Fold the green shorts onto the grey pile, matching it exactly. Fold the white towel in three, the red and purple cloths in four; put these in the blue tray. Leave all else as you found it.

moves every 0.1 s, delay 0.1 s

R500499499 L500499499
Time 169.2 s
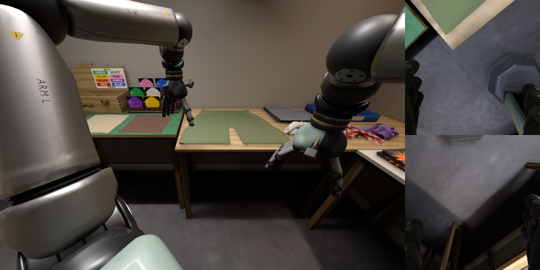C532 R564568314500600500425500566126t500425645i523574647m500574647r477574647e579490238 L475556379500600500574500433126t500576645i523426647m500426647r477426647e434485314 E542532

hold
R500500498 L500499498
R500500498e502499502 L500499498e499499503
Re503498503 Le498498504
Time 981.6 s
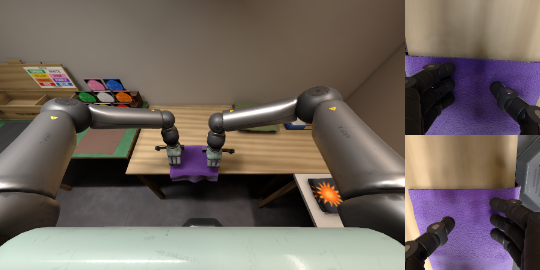C552 R513667341500600509500509400045t500468645i523530647m500530647r477531647e575558321 L462675346500600500500500600045t500532645i523470647m500470647r477469647e408563316 E500552

R499509508496500500500
R500509508496500500500 Li500499500
R500510508496500500500
R499509507496500501500 Lm500499500
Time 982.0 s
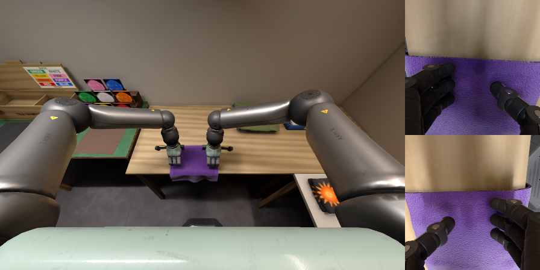C552 R512671344500600502500502400045t500468645i523530647m500530647r477531647e572561322 L462675346499600500500500600045t500532645i523469647m500470647r477469647e408563316 E500552

R500505504 Lm500499500
Lm500499500
Lm500501500
R500499499
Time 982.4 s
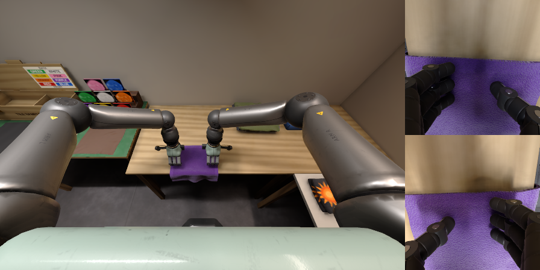C552 R512673346499600500500500400045t500468645i523530647m500530647r477531647e571562322 L462675346500600500500500600045t500532645i523469647m500469647r477469647e408562316 E500552

hold
R500500500500500499500
hold
R500500499
R500500499
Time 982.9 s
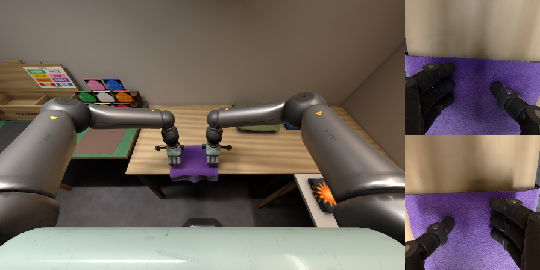C552 R512673346500600500500500400045t500468645i523530647m500530647r477531647e570562322 L462675346500600500500500600045t500532645i523469647m500470647r477469647e408562316 E500552

R500501499 Lr500500499
Lt500500499
R501500499
R501500499
R501501499 Lr500500501
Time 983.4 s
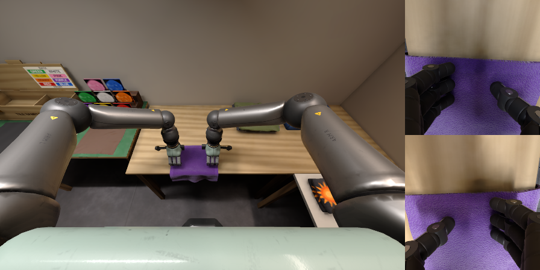C552 R512674346500600500500500400045t500468645i523530647m500530647r477531647e570563322 L462675346500600500500500600045t500532644i523469647m500470647r477469646e408563316 E500552

Lm500500501
R500500499 Lt500500501m500499500
Lm500499500
Li500500501m500500499
Li500500501
Li500500501
Li500500499m500500501
R500500499
hold
R500501499
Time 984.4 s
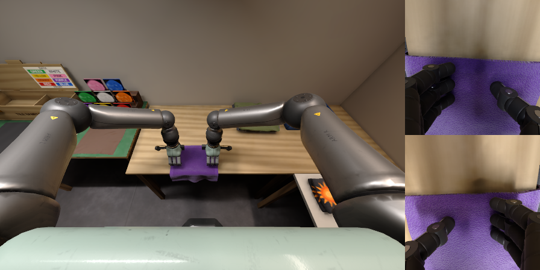C552 R512674346500600500500500400045t500468645i523530647m500530647r477531647e570563322 L462675346499600500500500600045t500532645i523470646m500470647r477469647e408563316 E500552

hold
R501501499 Li500500501
hold
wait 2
R500500503 L500501502m500500499
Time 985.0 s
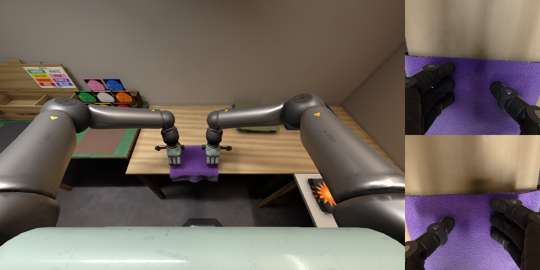C552 R512675346500600500500500400045t500468645i523530646m500530647r477531647e570563322 L462675346500600500500500600045t500532645i523470647m500470647r477469647e408563316 E500552

R500500507 L500501506
R501500509r500499500 L500500509
R501500509 L500501510r500501500
R500500509i500501500 L500501509
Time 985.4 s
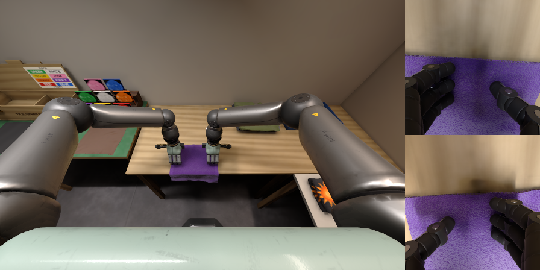C552 R512675349500600500500500400045t500468645i523530646m500530647r477531647e568563322 L462675349500600500500500600045t500532645i523469647m500470646r477469647e410563317 E500552

R500500509 L500500508m500500501
R500500508 L500501509
R501500508 L500501509r500502500
R501500509m500501500 L501500509i500500499
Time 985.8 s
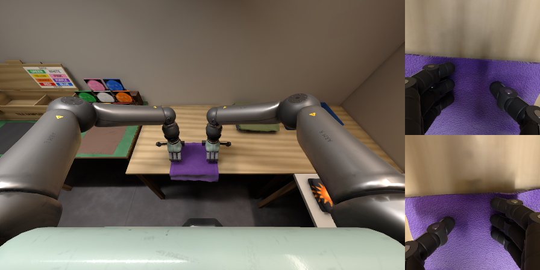C552 R512675353500600500500500400045t500468645i523531646m500530647r477531647e566563322 L462675353500600499500501600045t500532645i523469647m500469647r477469647e412563318 E500552

R500500509 L500501509
R500500509i500499500r500498499 L500501509t500501499
R500500509 L500500508
R500499508 L500500509
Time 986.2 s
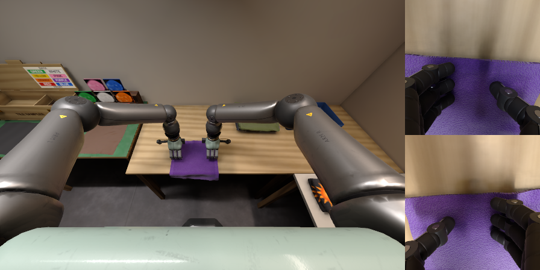C552 R512675358500600500500500400045t500468645i523531646m500531647r477530646e564564322 L462675357500600500500500600045t500532644i523469646m500469647r477469647e414563318 E500552

R500499508r500499500 L500501509t500501500m500501499
R501500509m500499500 L500501508
R501500508r500500501 L501500507i500501501
R500499504 L500500505t500501501
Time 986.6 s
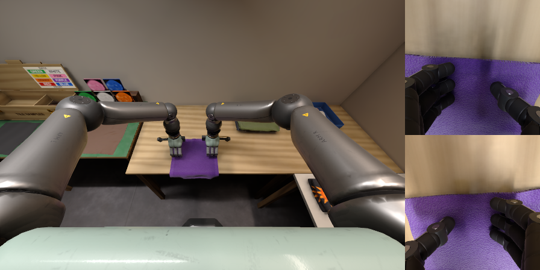C552 R512675361500600500500500400045t500468645i523531646m500531647r477530646e562564322 L462675360500600500500500600045t500532644i523469646m500470646r477469647e416563319 E500552

Rr500501500
Lm500500501
hold
hold
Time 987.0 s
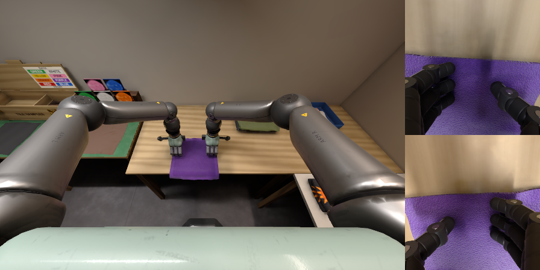C552 R512674362500600500500500400045t500468645i523531646m500531647r477530646e562564322 L462675361500600500500500600045t500533645i523469647m500470647r477470647e416563319 E500552

Lm500499500
hold
Lt500500501
hold
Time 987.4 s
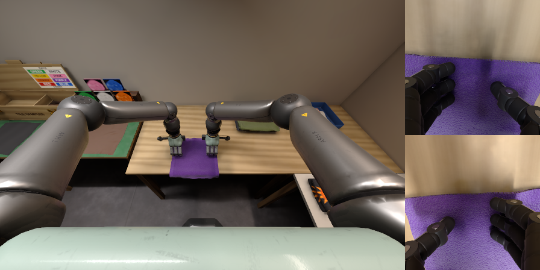C552 R512674362500600500500500400045t500468645i523531646m500531647r477530646e562564322 L462675361500600500500500600045t500533645i523469647m500470647r477470647e416563319 E500552

hold
Lt500500499
hold
hold
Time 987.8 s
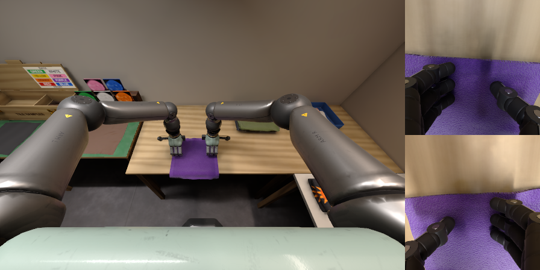C552 R512674362500600500500500400045t500468645i523531646m500531647r477530646e562564322 L462675361500600500500500600045t500532645i523469647m500470647r477470647e416563319 E500552

hold
hold
R504493498501500500500 L502494498501500500500i500502499r500502499
R507487497502500500500 L503487497502500500500i500501500r500501500
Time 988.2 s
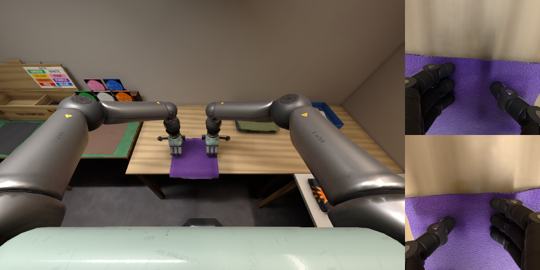C552 R513674361500600500500500400045t500468645i523530646m500530647r477531646e563563322 L462674361500600500500500600045t500532645i523470647m500470647r477470647e416563319 E500552

R508484496503500500500t500507499i500496500m500496500r500497500 L504483496503500500500t500494499i500504499m500504499r500503499
R508484495t500514497i500493499m500493499r500493499 L505482496503500500500t500487497i500507499m500507499r500506499
R508484496502500500500t500502500i500498500m500498500r500498500 L505482497503500500500t500500501i500501500m500501500r500501500
R507485496502500501500 L504484497503500500500t500500501i500500501m500500501r500500501
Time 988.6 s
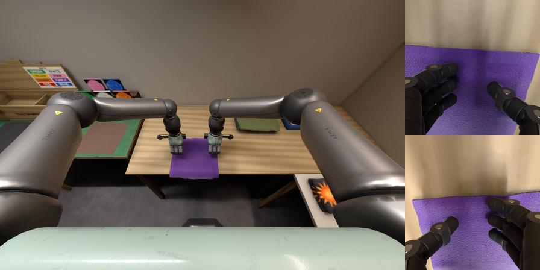C552 R516667360500600504500504400032t500476643i523526646m500526646r477526646e570558322 L464667360500600504500496600034t500525643i523475646m500474646r477474646e413558318 E500552

R505490497 L502490497t500504502i500497501r500498501
R502496498501500500500
Li500499500
Lt500501500
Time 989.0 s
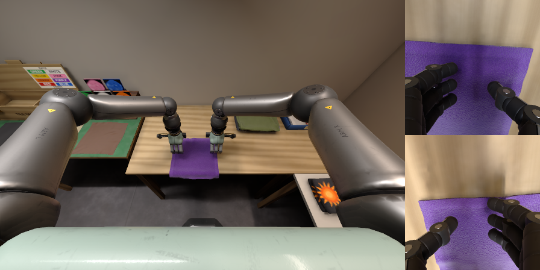C552 R517665360500600506500506400038t500471644i523527646m500527646r477528646e572557322 L464665359500600506500494600039t500529645i523472647m500472647r477472647e412557318 E500552

hold
hold
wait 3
B496503500
B487511500
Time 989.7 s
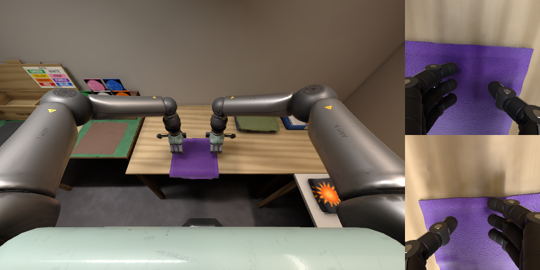C552 R517665359500600506500506400039t500471644i523527646m500527646r477528646e572557321 L464665359500600506500494600040t500530645i523472647m500472647r477472647e411557317 E500552

B476520500
B469525500
B469524501
L499499498 B478518501
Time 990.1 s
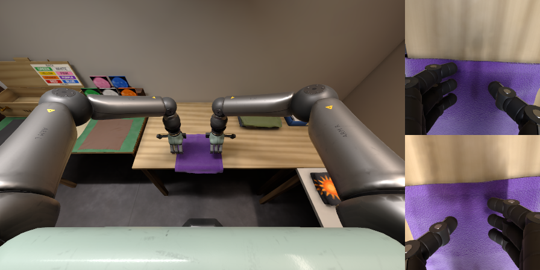C552 R517664359500600506500506400039t500471644i523527646m500527646r477528646e573557322 L464665359500600506500494600040t500530645i523472647m500472647r477472647e412557318 E500552

hold
hold
hold
hold
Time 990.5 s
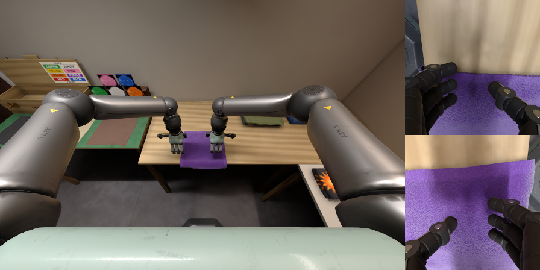C552 R517665360500600505500505400039t500471644i523527646m500527646r477528646e572557321 L465666359500600505500495600040t500530645i523472647m500472647r477472647e412557317 E500552

hold
hold
hold
hold
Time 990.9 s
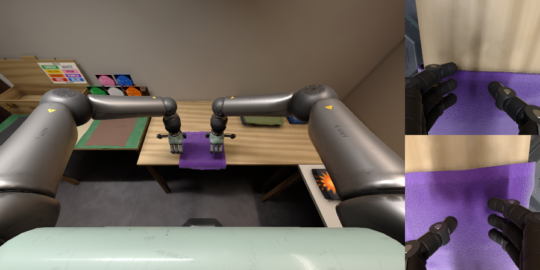C552 R517664360500600506500506400039t500471644i523527646m500527646r477528646e573557322 L465665359500600506500494600040t500530645i523472647m500472647r477472647e412557319 E500552

hold
R501500500
R502499496502500500500 L501499496502500500500
R506498486508500500500 L503498487508500500500
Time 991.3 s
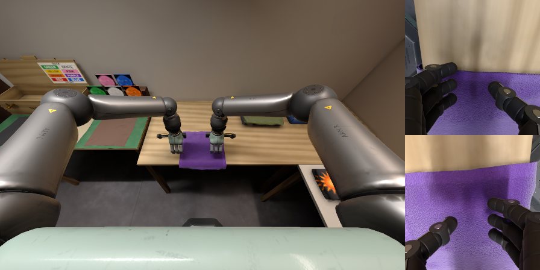C552 R517665359500600507500507400039t500471644i523527646m500527646r477528646e573557321 L465665359500600507500493600040t500530645i523472647m500472647r477472647e411557317 E500552

R510498478513500500500 L506497479513500500500
R512497475515500500500 L508497476515500500500
R512498476516500500500 L509497476516500500500
R512499477516500500500 L509498477516501500500
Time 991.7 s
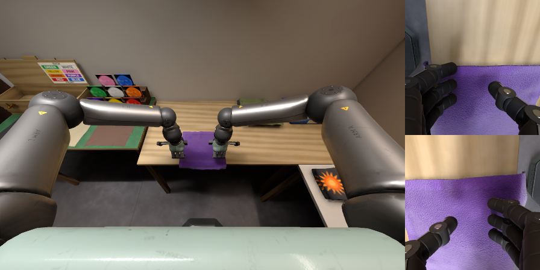C552 R522664351500596528500528404039t500471644i523527646m500527646r477528646e584556319 L468664350499596528500472596040t500530645i523472647m500472647r477472647e406558316 E500552

R511499476515500500500 L508498478516500500500
R512499476515500499500 L507499477515500500500
R511500477515500499500 L507500477515500499500
R506504478514500500500 L504504479514500499500
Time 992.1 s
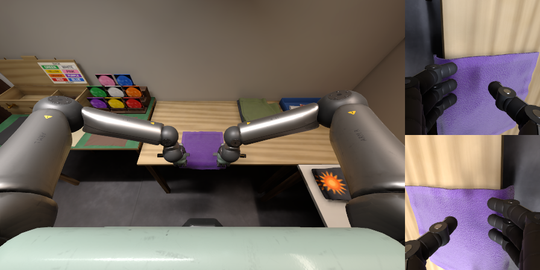C552 R527664341500587549500549413039t500471644i523527646m500527646r477528646e589559317 L471664341500587549500451587040t500530645i523472647m500472647r477472647e406562316 E500552

R503509478513500500500e491518501 L500508479513500500500
R502511479513500500500 L498510479513500500500
R502510480513500500500 L498510479513500500500
R502510479512500499500 L499510479512500500500
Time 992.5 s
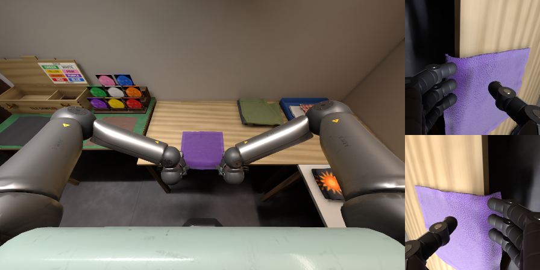C552 R528668333500576564500564424039t500471644i523527646m500527646r477528646e585569317 L470668333500576565500435576040t500530645i523472647m500472647r477472647e410573314 E500552

R501511481511500499500 L500511481511500500500
R500512489508500500500 L500512489508500500500
R501512497505500500500e485499505 L500513497505500500500
R500512501504500500500e481491509 L500512502504500500500
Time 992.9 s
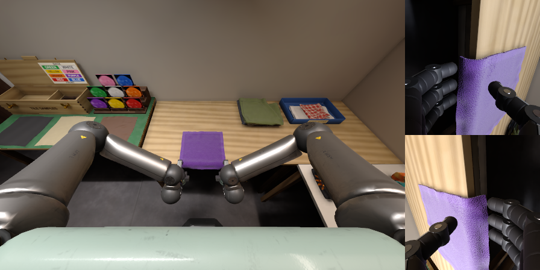C552 R528673329500568573500573432039t500471644i523527646m500527646r477528646e582581314 L470673329500568573500427568040t500530645i523472647m500472647r477472647e416580314 E500552

R500513501503500500500e479495508 L500513501503500500500
R500512500503500500500 L500513500503500500500
R500510500503500500500 L500511500
R500506499 L500505499501500500500
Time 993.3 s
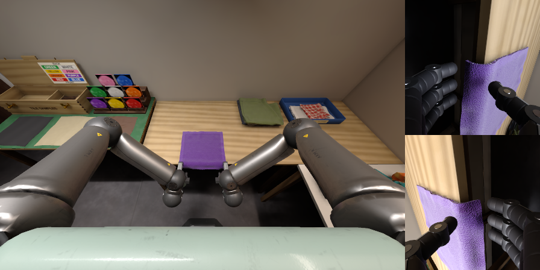C552 R529679329500565576500576435039t500471644i523527646m500527646r477528646e575581316 L470679329500565576500424565040t500530645i523472647m500472647r477472647e424580317 E500552

R500501499 L500501499
hold
hold
hold
hold
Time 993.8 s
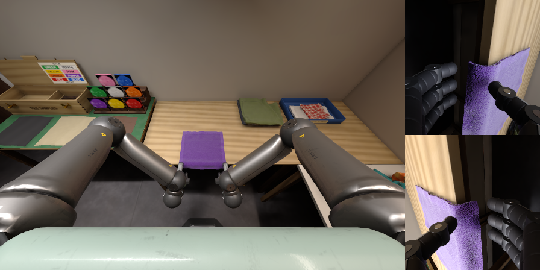C552 R529679329500564576500576436039t500471644i523527646m500527646r477528646e574581316 L470679329500565576500424565040t500530645i523472647m500472647r477472647e425580317 E500552

R499499499
R499498499
hold
hold
R499501500t500498500i500501500m500501500 L500500501m500499500r500499500
